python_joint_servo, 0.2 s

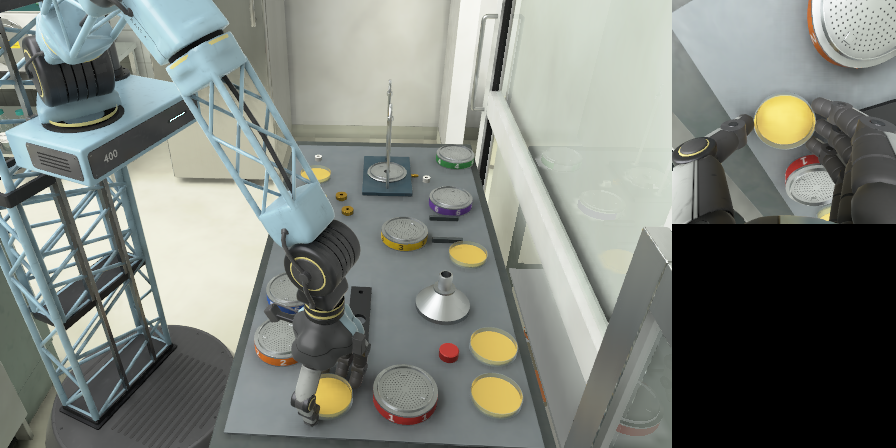R joints 28 53 14 97 -20 33 -90, 722 -215 31, 0 0 -100, 4 100 0, 80, tips 0 -52 176, 30 44 178, 0 52 178, -30 44 178. Torso joints 652. Base. Camera 1009 -757 787, -36 74 -57, 90 43 -1
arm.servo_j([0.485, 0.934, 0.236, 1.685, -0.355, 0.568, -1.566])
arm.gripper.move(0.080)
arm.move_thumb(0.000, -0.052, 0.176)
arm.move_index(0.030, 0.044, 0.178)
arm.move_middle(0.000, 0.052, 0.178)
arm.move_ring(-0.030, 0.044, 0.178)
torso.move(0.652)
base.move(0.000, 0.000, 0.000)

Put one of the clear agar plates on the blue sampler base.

arm.servo_j([0.486, 0.904, 0.242, 1.701, -0.347, 0.582, -1.558])
arm.gripper.move(0.066)
arm.move_thumb(0.000, -0.046, 0.175)
arm.move_index(0.030, 0.043, 0.178)
arm.move_middle(0.000, 0.044, 0.178)
arm.move_ring(-0.030, 0.043, 0.178)
